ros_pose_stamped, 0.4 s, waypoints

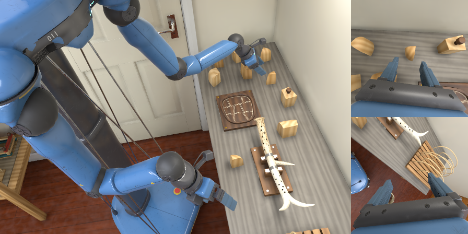R 481 -135 283, 50 10 -86, 86 -15 49, 94. L 446 643 113, 50 26 -82, 36 -93 -8, 57. Base. Camera 627 -450 1130, -36 53 -77, 91 38 -17
right_pose: {position: {x: 0.4813, y: -0.1348, z: 0.2829}, orientation: {x: 0.723, y: 0.637, z: 0.231, w: 0.134}}
right_gripper: {position: 0.0940}
left_pose: {position: {x: 0.4456, y: 0.6432, z: 0.1128}, orientation: {x: -0.941, y: -0.163, z: -0.283, w: 0.089}}
left_gripper: {position: 0.0570}
base: {forward: 0.0000, left: 0.0000, turn_left: 0.000}

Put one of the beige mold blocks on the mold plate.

right_pose: {position: {x: 0.4810, y: -0.1348, z: 0.2831}, orientation: {x: 0.723, y: 0.637, z: 0.231, w: 0.134}}
left_pose: {position: {x: 0.4960, y: 0.6690, z: 0.0409}, orientation: {x: -0.941, y: -0.163, z: -0.283, w: 0.090}}
left_gripper: {position: 0.0500}
base: {forward: 0.0002, left: 0.0000, turn_left: 0.000}
